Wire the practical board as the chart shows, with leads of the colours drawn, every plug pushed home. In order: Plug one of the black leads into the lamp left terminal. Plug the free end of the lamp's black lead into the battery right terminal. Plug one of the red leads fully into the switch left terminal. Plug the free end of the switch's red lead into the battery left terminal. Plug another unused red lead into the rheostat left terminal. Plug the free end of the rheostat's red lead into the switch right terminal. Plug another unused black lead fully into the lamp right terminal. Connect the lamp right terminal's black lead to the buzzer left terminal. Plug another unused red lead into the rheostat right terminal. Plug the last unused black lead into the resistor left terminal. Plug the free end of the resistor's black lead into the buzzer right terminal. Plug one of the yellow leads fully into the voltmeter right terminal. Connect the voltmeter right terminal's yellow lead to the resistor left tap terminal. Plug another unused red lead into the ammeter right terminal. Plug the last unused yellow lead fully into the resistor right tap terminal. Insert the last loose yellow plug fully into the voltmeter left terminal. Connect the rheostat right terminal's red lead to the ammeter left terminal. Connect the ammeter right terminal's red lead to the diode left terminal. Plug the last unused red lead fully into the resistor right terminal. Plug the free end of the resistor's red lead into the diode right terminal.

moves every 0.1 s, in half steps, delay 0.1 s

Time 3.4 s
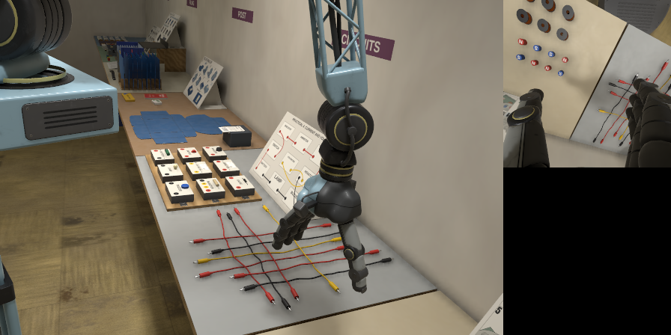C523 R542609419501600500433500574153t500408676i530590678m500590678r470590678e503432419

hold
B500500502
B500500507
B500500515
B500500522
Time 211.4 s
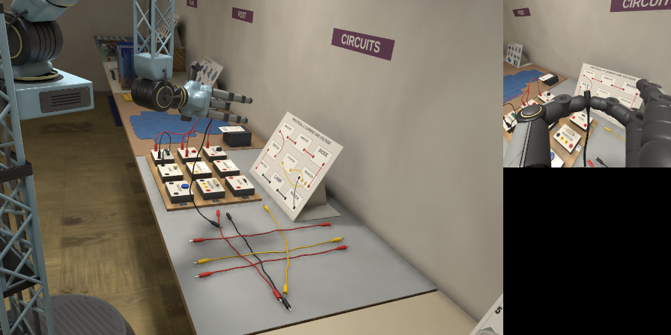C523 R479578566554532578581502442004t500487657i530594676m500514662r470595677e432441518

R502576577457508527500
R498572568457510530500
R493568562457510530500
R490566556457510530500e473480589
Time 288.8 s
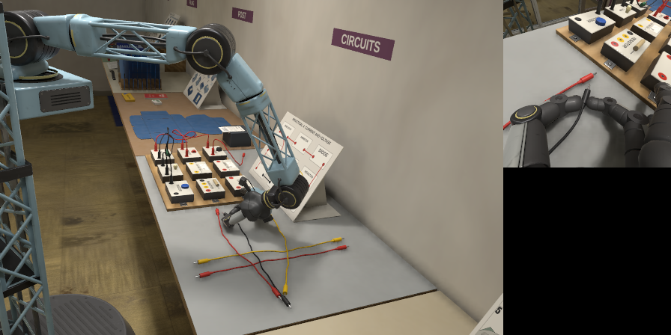C523 R493667554435561545547485587006t500481657i530615665m500509660r470622660e474529524

Rt500507497i500496503m500489494r500493506
hold
Rt500508497i500497502m500487493
Ri500497502r500495504
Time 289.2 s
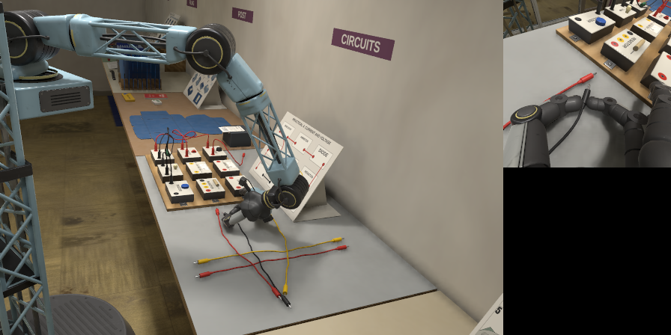C523 R493667554435561545547485587005t500481657i530611667m500509660r470621661e474529524

Rt500509496m500486492r500495504
Ri500498502r500498502
Rt500504498i500499500m500494496r500500501
Rt500499500i500501499m500501500r500501500
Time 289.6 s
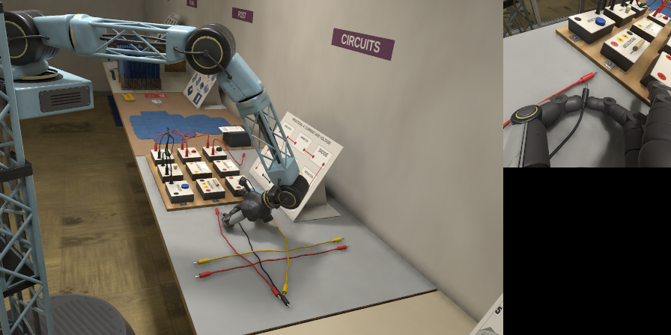C523 R493667554435561546547485587005t500481657i530609669m500509660r470621661e474529524

hold
Rt500498500m500501500
Rm500502500r500499501
Rt500497501m500502500r500497503
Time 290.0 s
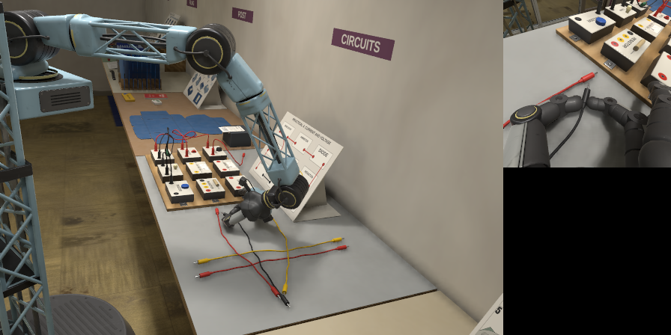C523 R493667554435561545546485587006t500481656i530610668m500510660r470622659e474529524

Rt500492501i500502499m500506500
Rt500487503i500508494m500512500r500501499
Rt500485502i500511492m500511500
Rt500486503i500511492m500508500r500502498
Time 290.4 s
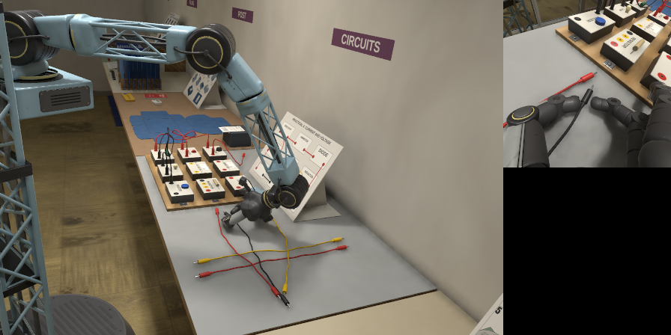C523 R493667554435561545547485587022t500475656i530616663m500520660r470621660e474529524

Rt500488503i500507494r500503497
Rt500489504i500504497
Rr500504496
Ri500504496
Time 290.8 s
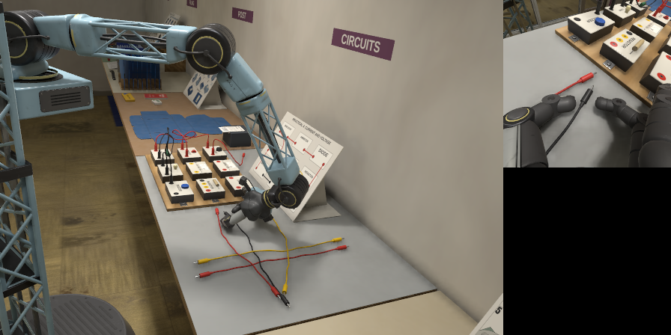C523 R494667554435561545547485587031t500469656i530622659m500523660r470621660e474529524

Ri500503497r500505495
Rt500493505
Rt500494505i500504497r500506494
R492510501
R486510504i500502498r500507493
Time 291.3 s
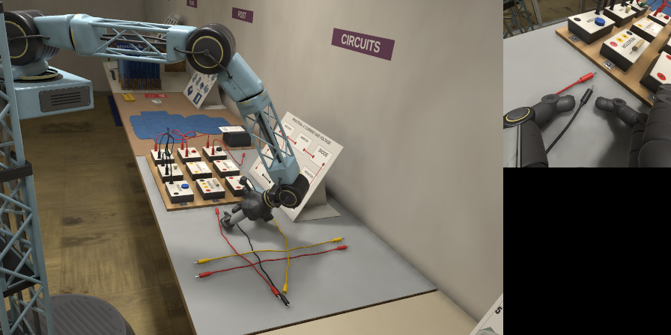C523 R494666554435561545546486587031t500469657i530624658m500523660r470622660e474529525

R486510507t500495505r500507493
R489510507r500507493
Rt500496505r500507492
Rr500504496
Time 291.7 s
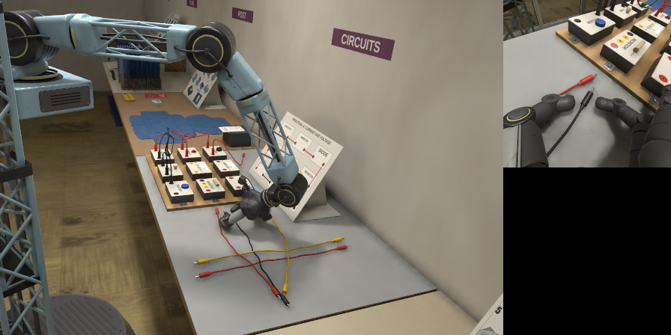C523 R492666555435561544546487588032t500469658i530625657m500523660r470625657e474528525

Rt500497504r500499500
Rt500503501m500496500
Rt500505500m500495500
Rt500506500m500495500
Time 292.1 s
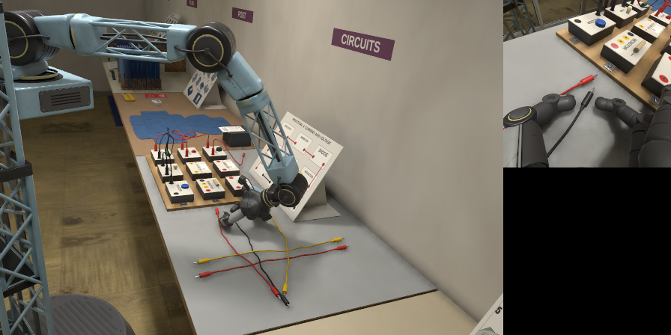C523 R492666555434561544546487588027t500471658i530625657m500521660r470623659e474528525

Rm500495500r500502498
Rt500504501m500495500
Rt500504501m500495500
Rt500504501m500495500
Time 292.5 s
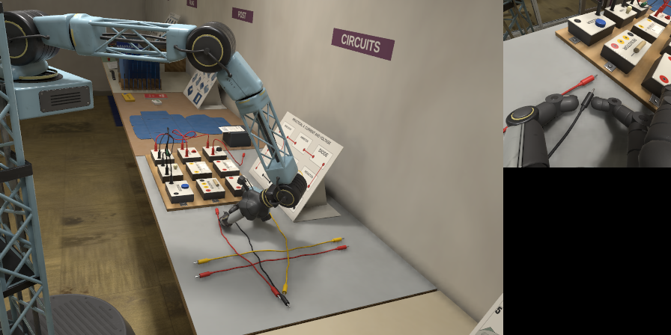C523 R492667555435561545547486587017t500475658i530625657m500515660r470623659e474528525

Rt500504500m500495500
Rt500505500m500495500
Rt500505500m500495500
Rt500501501m500499500
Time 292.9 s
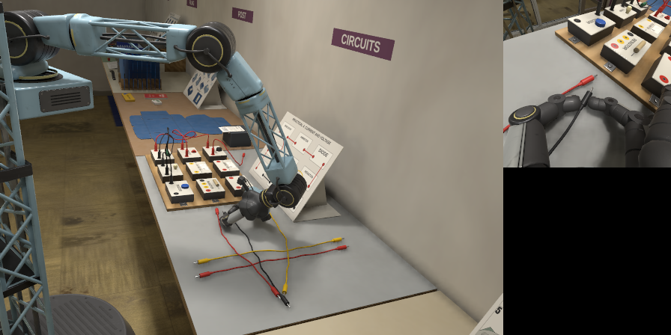C523 R492667555435561545547486587008t500479657i530625657m500510661r470623659e474528524

Rt500502499i500497502m500495497r500501499
Rt500503499i500495504m500494496r500499501
Ri500495504
Ri500496504m500495498r500498501
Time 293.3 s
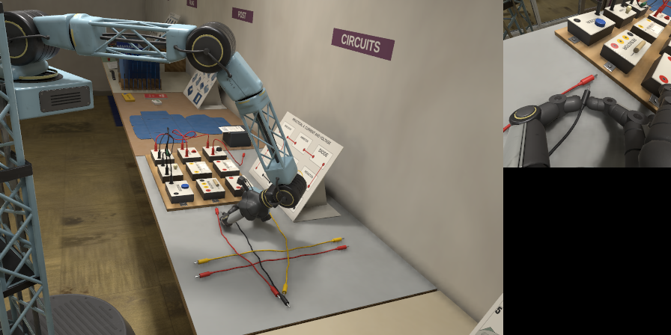C523 R492667555435561545547485587006t500480657i530621660m500508660r470622659e474528524

Ri500497503
Ri500497502
Ri500499500r500499501
Ri500499500
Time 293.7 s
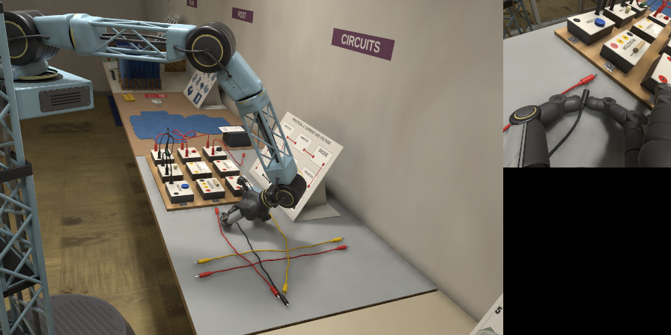C523 R492667555436561546547485587006t500479657i530617663m500508660r470621660e474528524

hold
hold
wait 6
R497498500
R497488500500500503500
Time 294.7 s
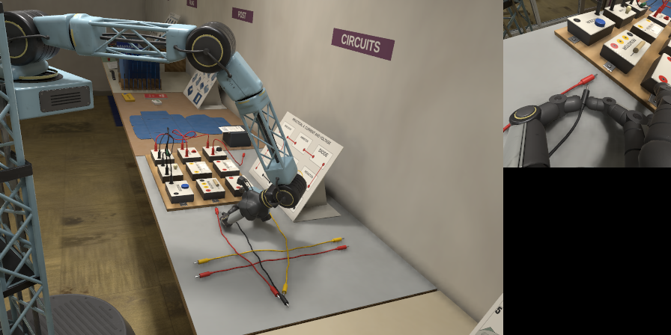C523 R492667555435561545547485587005t500480657i530617663m500508660r470621660e474527524

R499474502497508503500t500504499m500495497
R500460500496518505500t500505499i500499501m500494497
R501456498494534508500t500505498i500497502m500493496r500499500
R503460497491546511500t500506498i500496503m500492496
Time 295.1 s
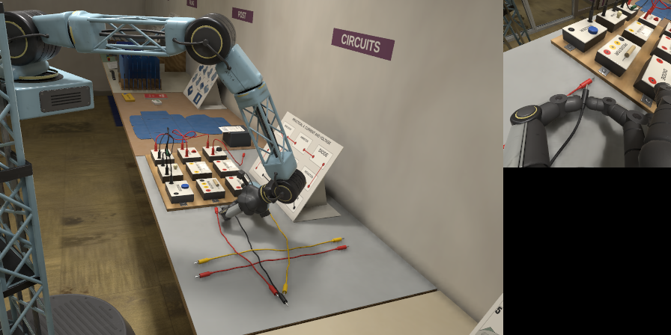C523 R492660555440561552559489580005t500481658i530616664m500508660r470618663e473520521

R501466496490550512500i500495504m500490495r500499501
R500470497493548512500t500507497i500496503r500501499
R500478500495538509500i500495503m500489494
R500486500498526506500t500508496m500488493r500501499
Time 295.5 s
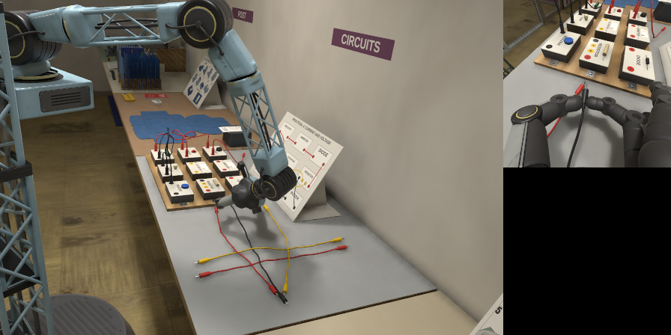C523 R492653555455560566582499557004t500481658i530610668m500508661r470615665e471510512

R500494500500512503500m500487492r500498501
Rr500496503
Rt500509495i500497502m500485491r500494504
Rt500508495i500495503m500486491r500492505
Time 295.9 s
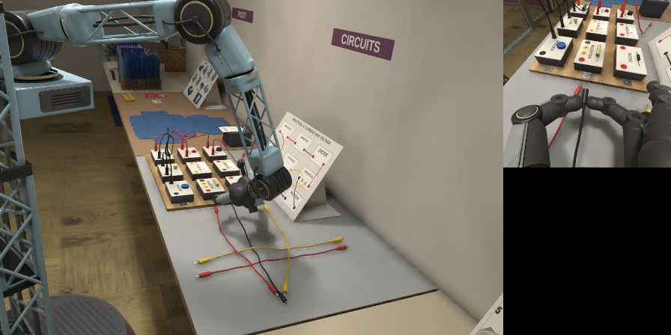C523 R492653555458559569585500552004t500481658i530608669m500508661r470612667e470509511

Ri500494504r500493505
Ri500493504r500492504
R500498500i500493504r500494503
R499488502503502503500i500493503r500497502
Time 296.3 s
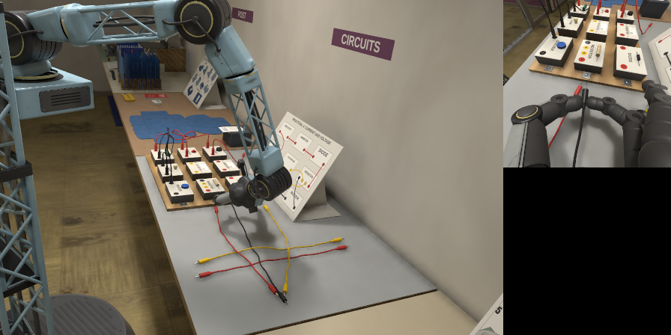C523 R492653555458559569585500552004t500481658i530600674m500508661r470602673e470509511

R499472502507504504500r500495502
R498448499513506506500e490478481
R497426497518508510500i500499501r500498501
R496406499524512512500t500509495m500485490r500497501
